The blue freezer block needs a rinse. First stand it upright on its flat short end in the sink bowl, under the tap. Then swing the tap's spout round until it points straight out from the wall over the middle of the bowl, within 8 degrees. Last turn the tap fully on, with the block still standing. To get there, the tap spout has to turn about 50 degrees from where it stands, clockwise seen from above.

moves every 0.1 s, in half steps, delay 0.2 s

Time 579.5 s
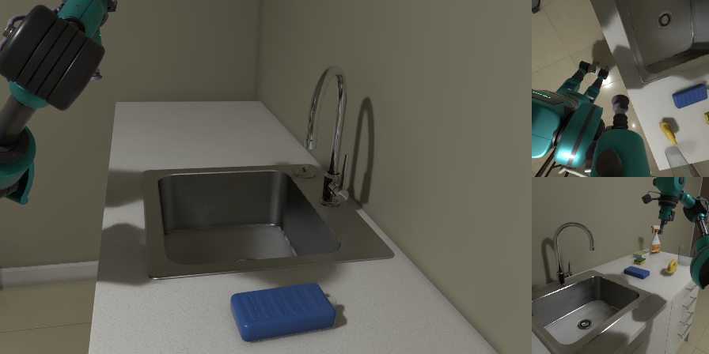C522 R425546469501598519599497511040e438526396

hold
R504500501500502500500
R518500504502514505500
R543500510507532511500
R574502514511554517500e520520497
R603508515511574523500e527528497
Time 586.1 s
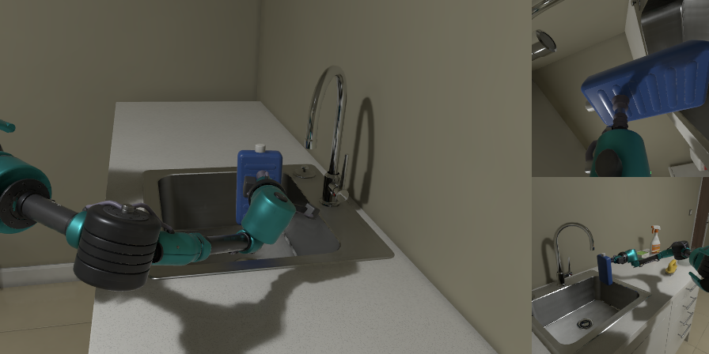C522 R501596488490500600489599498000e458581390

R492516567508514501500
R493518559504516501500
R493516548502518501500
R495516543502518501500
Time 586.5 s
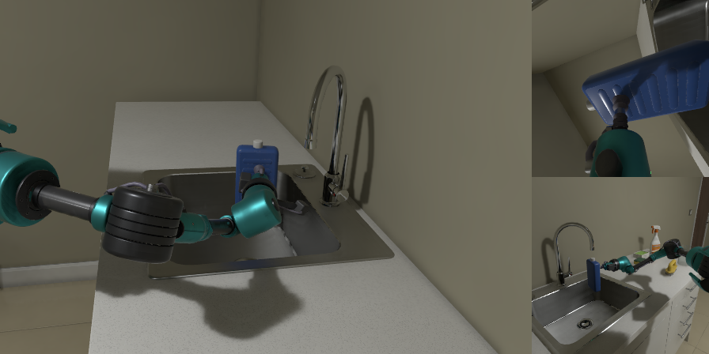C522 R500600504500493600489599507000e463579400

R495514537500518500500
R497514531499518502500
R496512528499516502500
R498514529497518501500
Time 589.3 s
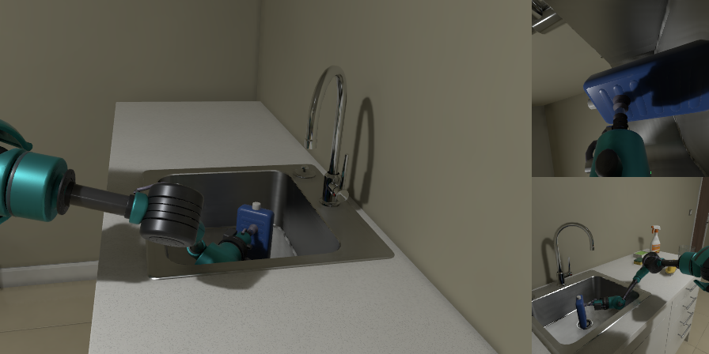C522 R499646522539497592491599508000e465594433

R498508493500500500500
R498508493
R498508493
R498508493
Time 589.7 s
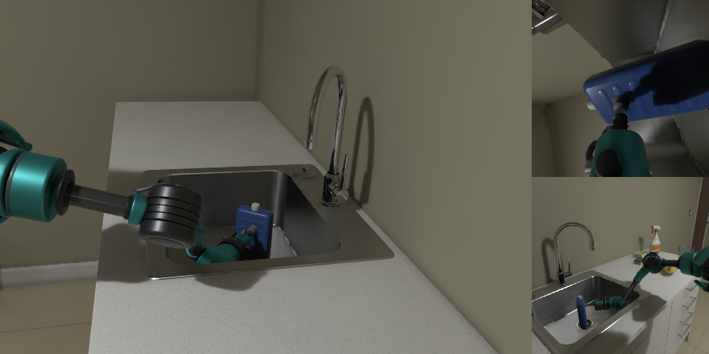C522 R498646521539496592491599508000e465594432

R498506495
hold
hold
R501506498498500499530
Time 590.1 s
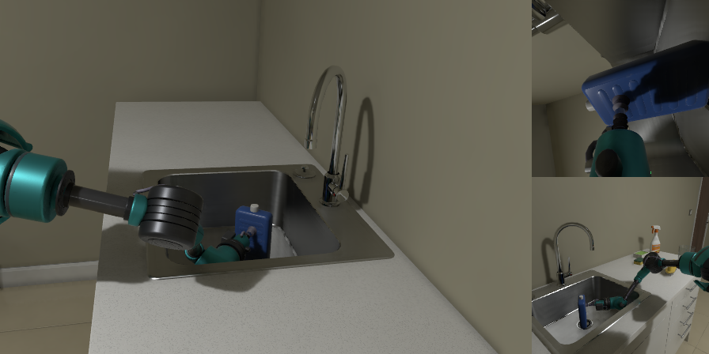C522 R498647520539496592491599508000e465594431

hold
hold
R500506500497500501500
hold
R498500499
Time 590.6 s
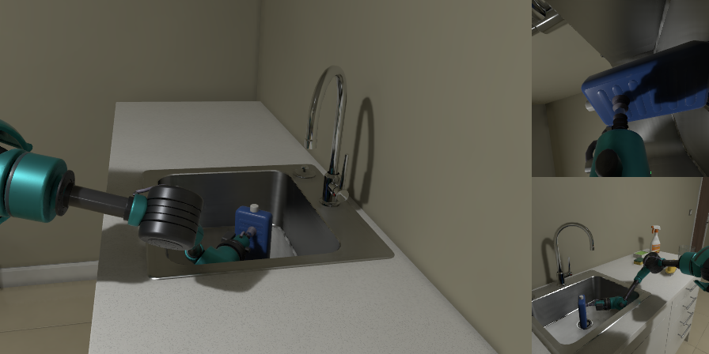C522 R498647520539496592491599508040e465594432

hold
hold
R500500496
R496498492
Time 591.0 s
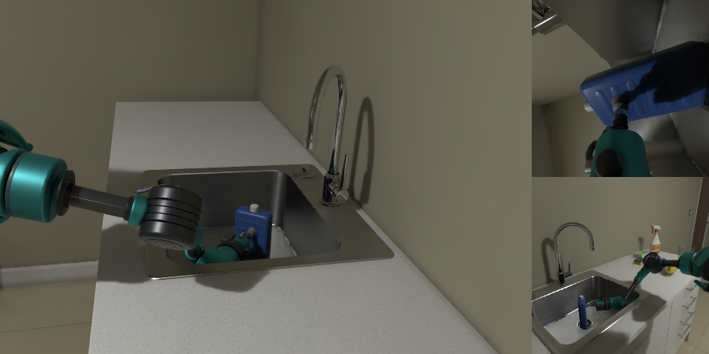C522 R498648520539497592491599507040e465594431

R494494487
R495486485
R494466487
R493444489
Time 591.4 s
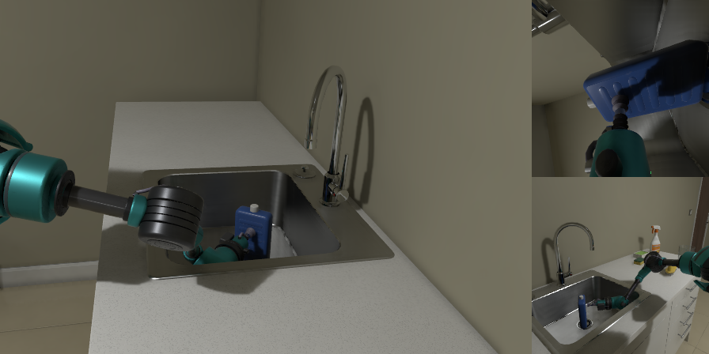C522 R497646517539497592491599507040e466593428

R494420487e505454453
R495402485
R491400478
R487402467
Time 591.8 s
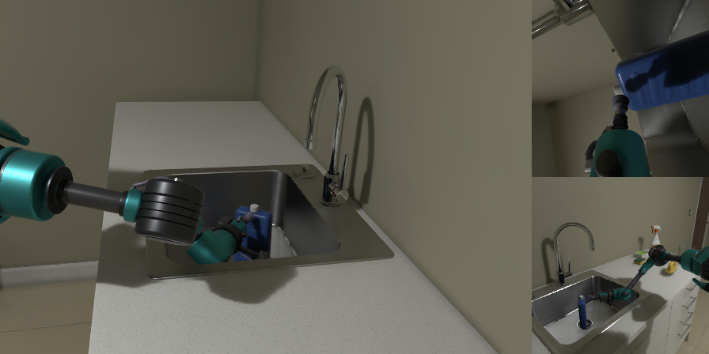C522 R495629514540497592491599507040e467584417

R478412449
R472426438
R473446445
R481464459
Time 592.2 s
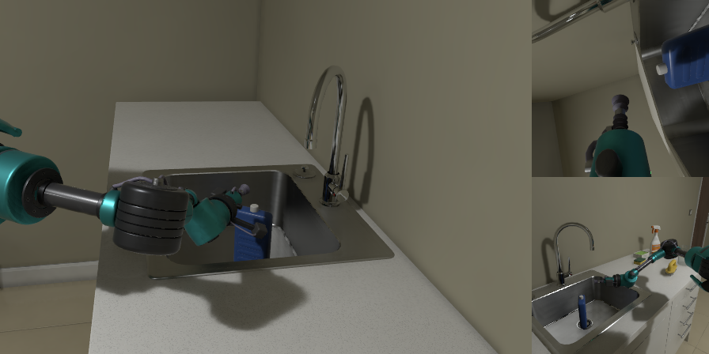C522 R491609503540497592491599507040e462579397

R491482478
hold
hold
hold
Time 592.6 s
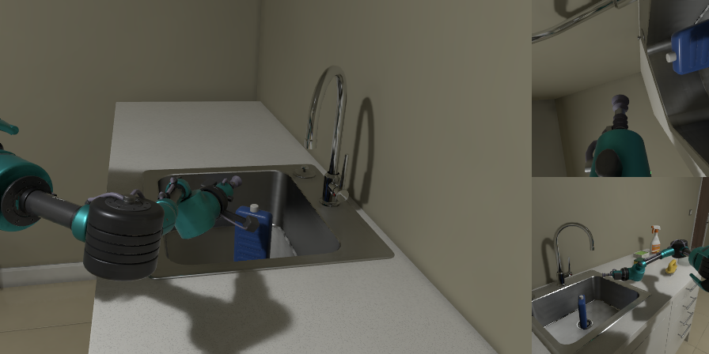C522 R488605498539497592491599507040e458579389

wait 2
R499496504501498498500
R497488509500492494500
R494478515498482489500
R489472519494474483500
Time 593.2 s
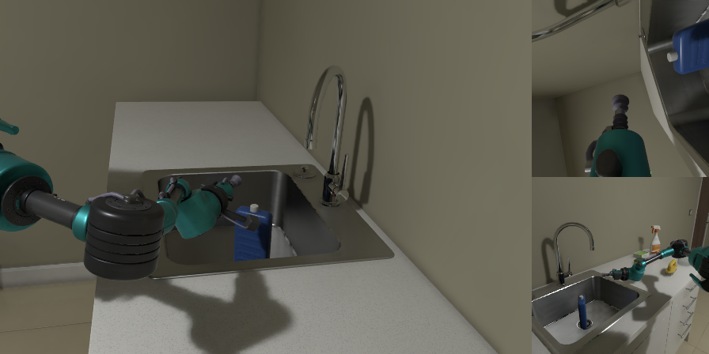C522 R488603499537496593493600507040e458579390

R485468522489470479500
R485468522483466472500
R492472516476466468500
R500476506466470464500
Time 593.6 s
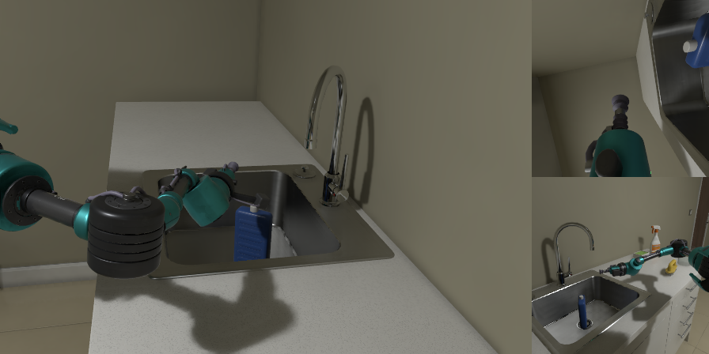C522 R485597503514500599509600499040e459579390

R512484496458476463500
R532490484450486462500
R550490469446498461500
R566488454446510463500
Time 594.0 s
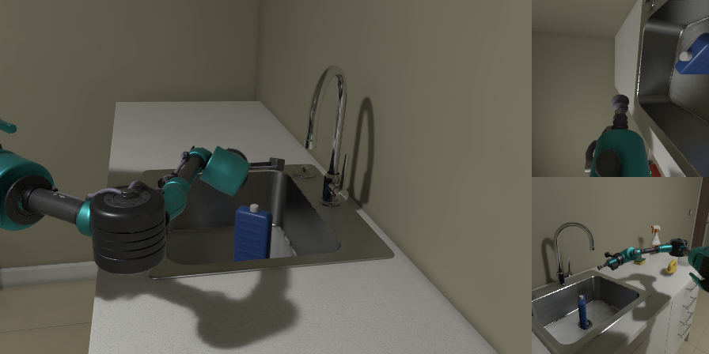C522 R488593503500529596539588473040e459577392

R577482441446520467500
R583474432449530470500
R578466429457536473500
R568462427463538478500
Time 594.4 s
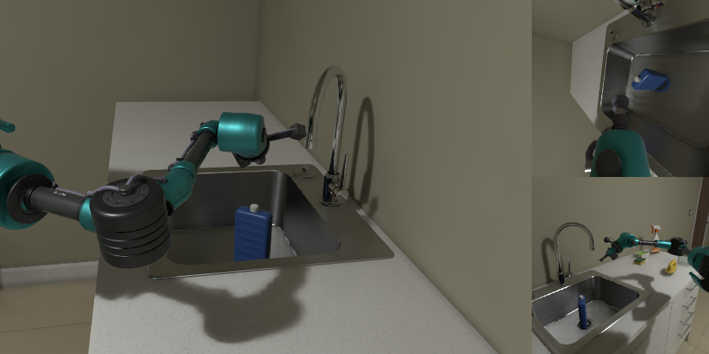C522 R505588490524562575552557437040e460576393

R555464431471536481500
R540470442480530486500
R528478459486522491500
R515488478491514495500
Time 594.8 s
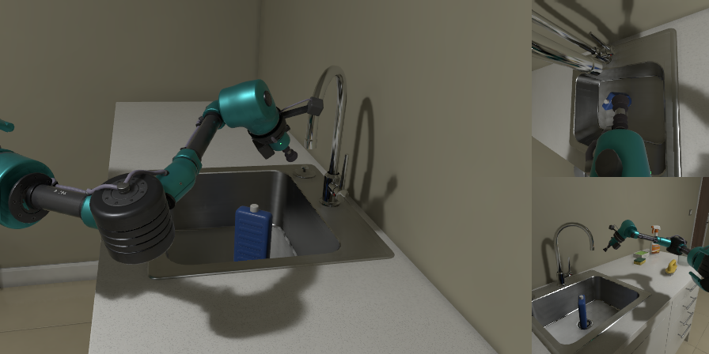C522 R518580476550570551539534414040e460575394

R505494491
hold
hold
hold
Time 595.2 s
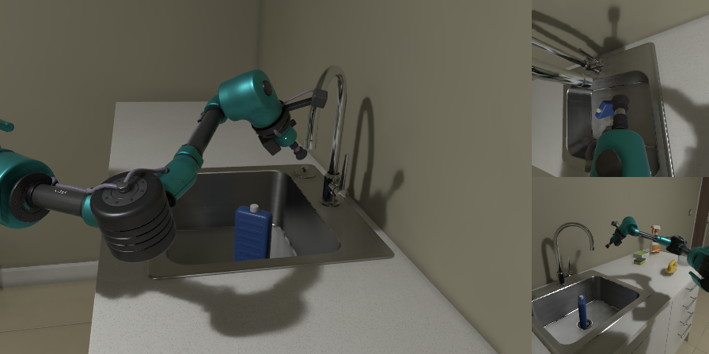C522 R520578472555571545534530411040e460575394

R514502514
R530500528
R542500543
R545500551
R534500557
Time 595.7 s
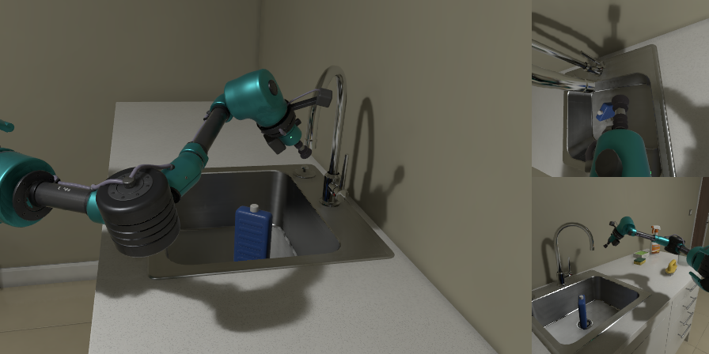C522 R524578477555571545534530411040e463573401

R515500559
R481500553
R452498544
R441498544
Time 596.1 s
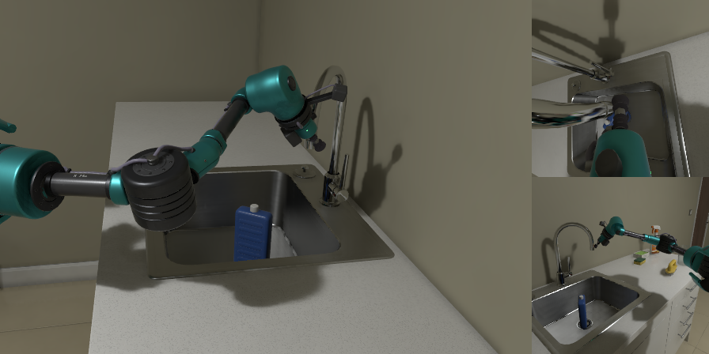C522 R529578489555571545534530411040e466571412

R443500549
R448502555
R452500559e504490536
R457500563
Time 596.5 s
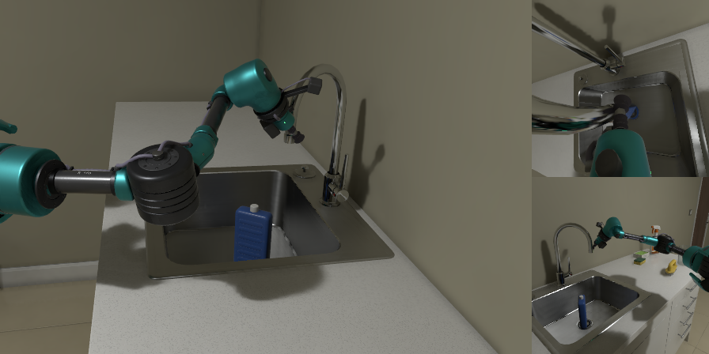C522 R517578500555571545534530411040e467571417

R463500565
R471500560
R481500551
R489500536
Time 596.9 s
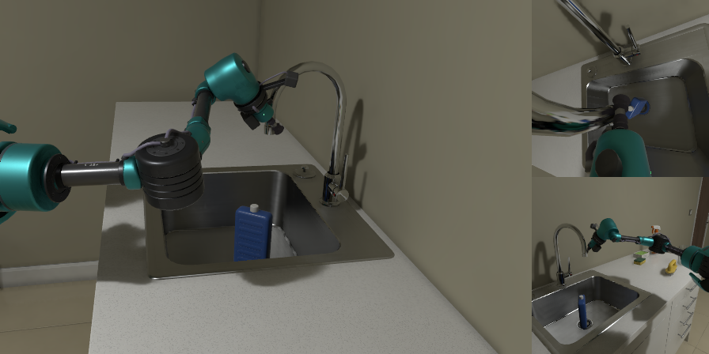C522 R508578514555571545534530411040e467569427

R494500521
R508500490
R522502463500500496500
R540508451501500485500
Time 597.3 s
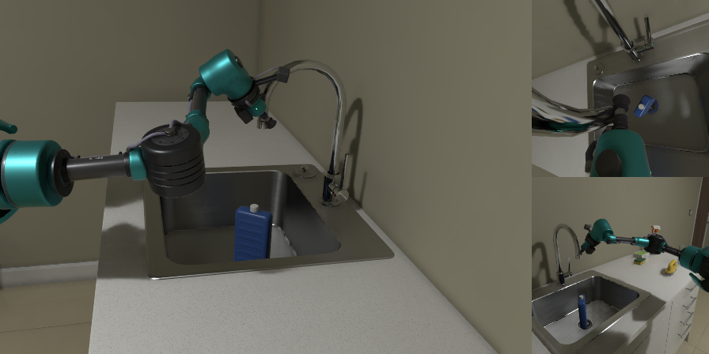C522 R506578520555571545534530411040e467569431

R552514451501502475500
R550516467499504468500
R546516485500504466500
R543518493501502464500
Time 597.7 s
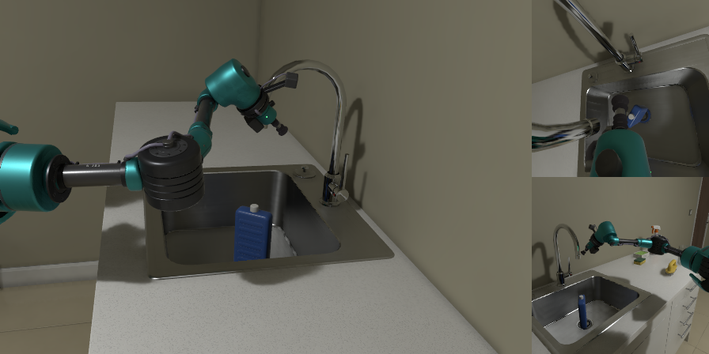C522 R515580510565562544537525410040e467573422

R544518491501502464500
R542518490501504464500
R541516492501504464500e500514496
R543518493501502464500
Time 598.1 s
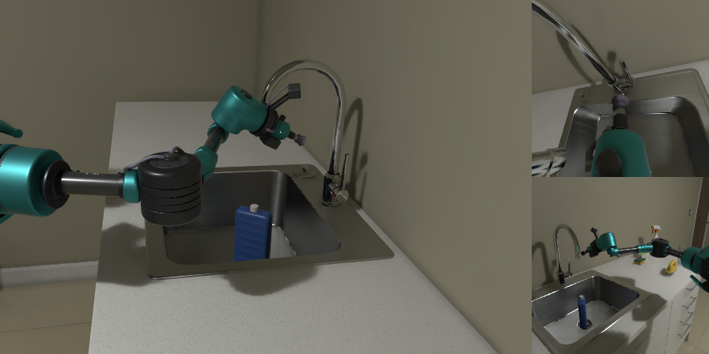C522 R526585508582539542540513410040e467578420

R541516492501502464500
R532514495500502470500
R523510496499502478500
R516506497499500485500
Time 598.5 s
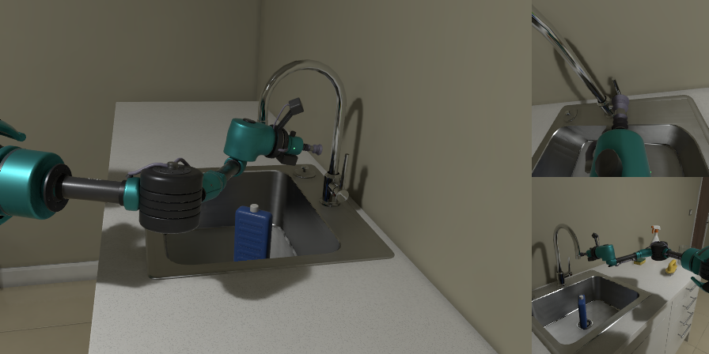C522 R534588506589519541541504409040e467581421

R509504499501500492500
hold
hold
hold
